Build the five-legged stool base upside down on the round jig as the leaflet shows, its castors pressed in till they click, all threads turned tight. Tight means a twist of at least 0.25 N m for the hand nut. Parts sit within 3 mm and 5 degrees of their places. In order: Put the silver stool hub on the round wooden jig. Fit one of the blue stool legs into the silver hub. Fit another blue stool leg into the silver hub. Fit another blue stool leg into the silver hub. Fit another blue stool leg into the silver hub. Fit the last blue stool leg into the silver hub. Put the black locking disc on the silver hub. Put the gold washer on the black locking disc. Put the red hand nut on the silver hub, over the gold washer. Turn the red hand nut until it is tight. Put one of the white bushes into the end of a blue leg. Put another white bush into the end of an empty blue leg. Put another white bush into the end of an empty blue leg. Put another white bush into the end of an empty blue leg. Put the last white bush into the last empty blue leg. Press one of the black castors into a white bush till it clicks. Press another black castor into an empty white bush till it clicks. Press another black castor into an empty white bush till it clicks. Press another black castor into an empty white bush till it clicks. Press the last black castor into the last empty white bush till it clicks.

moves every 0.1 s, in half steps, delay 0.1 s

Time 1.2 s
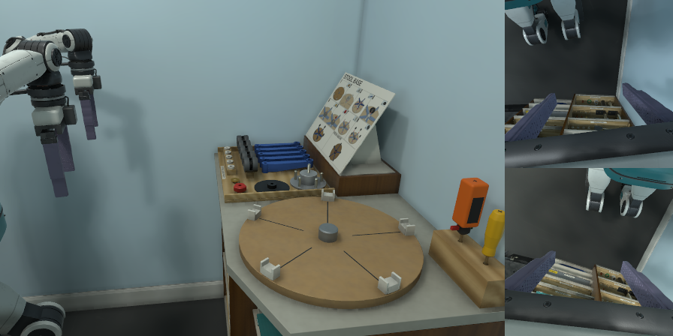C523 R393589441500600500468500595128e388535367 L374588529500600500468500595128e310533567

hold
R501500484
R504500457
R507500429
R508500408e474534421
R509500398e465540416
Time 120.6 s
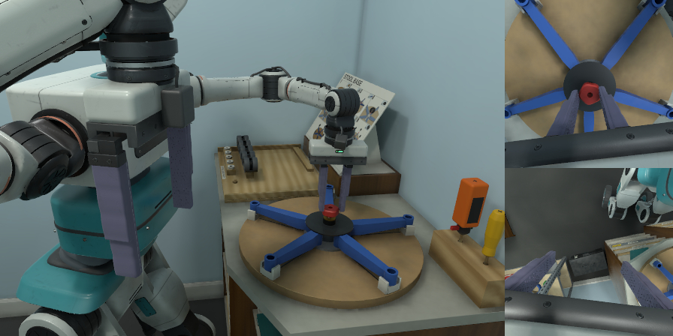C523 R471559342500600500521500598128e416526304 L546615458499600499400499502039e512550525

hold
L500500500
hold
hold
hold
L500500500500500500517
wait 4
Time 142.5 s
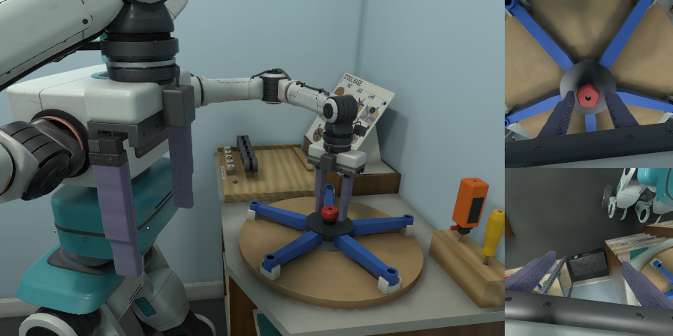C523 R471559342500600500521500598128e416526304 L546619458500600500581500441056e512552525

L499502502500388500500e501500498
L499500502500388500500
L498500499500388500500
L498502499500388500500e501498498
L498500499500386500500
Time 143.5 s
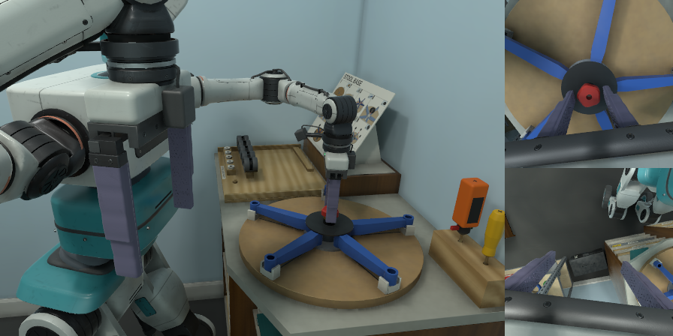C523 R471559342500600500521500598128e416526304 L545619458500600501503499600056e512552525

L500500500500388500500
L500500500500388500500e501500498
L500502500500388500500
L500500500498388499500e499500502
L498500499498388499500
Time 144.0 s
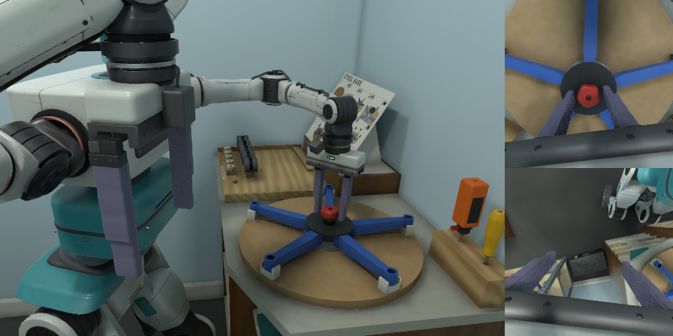C523 R471559342500600500521500598128e416526304 L545619458500600501413499549056e512552525

L498500499500404500500
L500502500500450500500
L500500500500486500500e501494503
hold
L500498500
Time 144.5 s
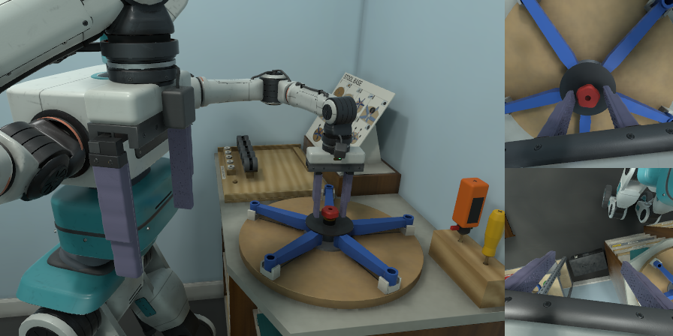C523 R471559342500600500522500598128e416526304 L545619458499600500400500496056e512552525

hold
L500500500500500500460
L500500500500500500460
L500500500500500500460
L500500500500502500460
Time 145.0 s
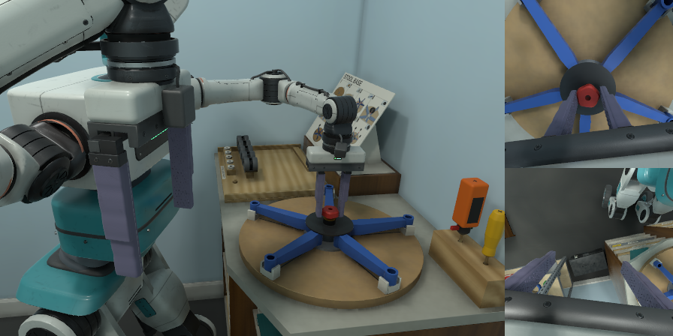C523 R471559342500600500521500598128e416526304 L545619458499600500400499496039e512552525

L500500500500500500490
L500500500500500500490
L502500501500518500490
L502500501498562499500
L501500503498598499500
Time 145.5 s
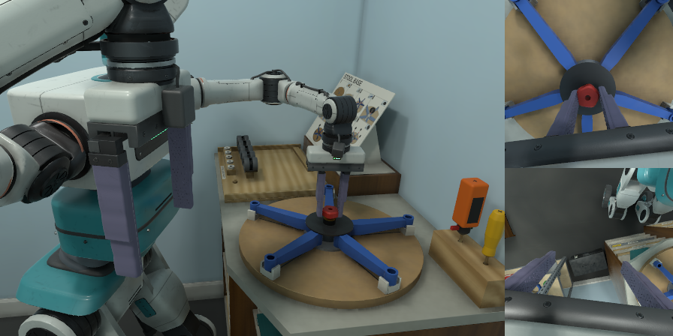C523 R471559342500600500521500598128e416526304 L545619458499600500400499509039e512552525

L502500501498612499500e500496504
L502500501498614499500
L502500501498612499500
L503500502497612501500
L503500499499612502500e500498500
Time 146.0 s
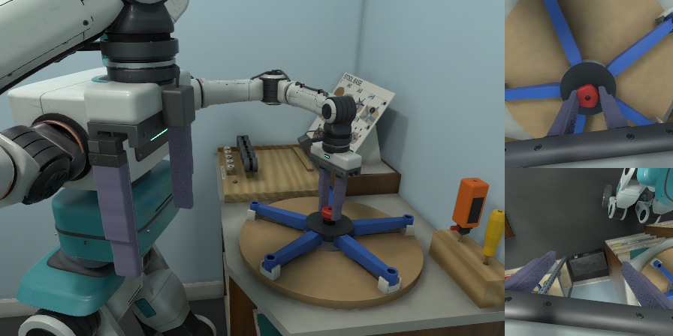C523 R471559342500600500522500598128e416527304 L545619459500600500459500591039e512552525

L503500499499612502500
L503500499499614502500
L503500499499614502500e501498498
L504500498499612502500
L502500497499612502500
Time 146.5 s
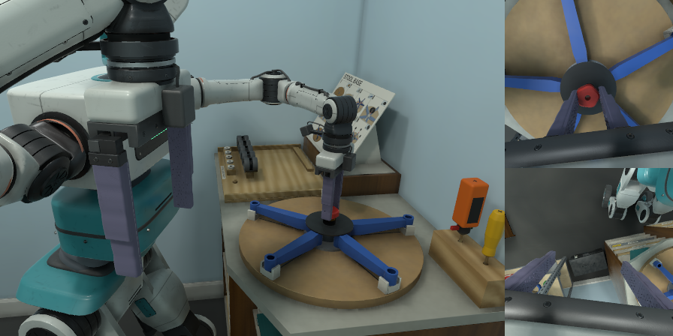C523 R471559342500600500521500598128e416526304 L546619459500600500562500578039e512552525

L502500497500612500500
L502500497500614500500e502496497
L500500496502614501500
L500500496502612501500
L499500497502612501500e502496497
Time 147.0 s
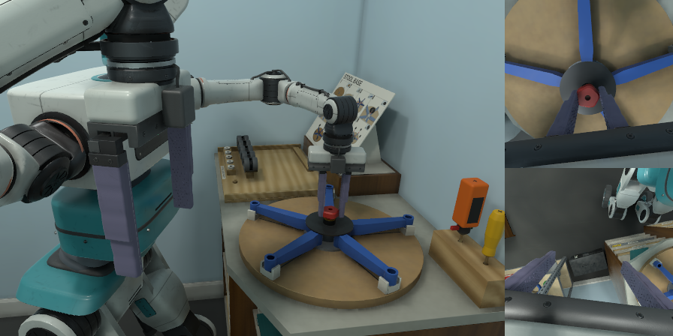C523 R471559342500600500522500598128e416526304 L546619458500600500598500482039e512552525

L499500497502614501500
L499500497502614501500
L499500497500612500500
L498500499500612500500e502498497
L498500499501614498500
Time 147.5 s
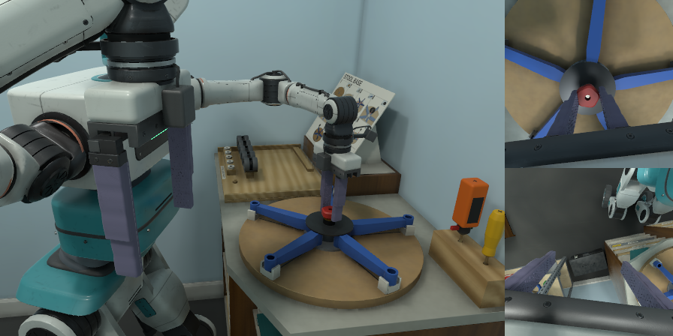C523 R471559342500600500522500598128e416526304 L546619458500600500530500405039e512553525

L498500499501614498500
L497500501501612498500e501498498
L497500501501612498500
L499500502501596498500
L500500500501552498500
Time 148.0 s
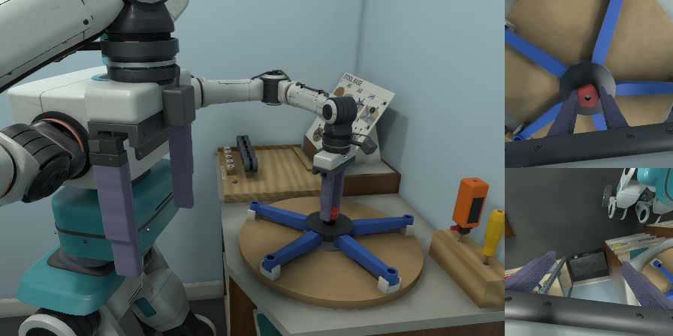C523 R471559342500600500521500598128e416526304 L545619458500600500431500428039e512553525

L500500500
hold
hold
L500500500501500498517
hold
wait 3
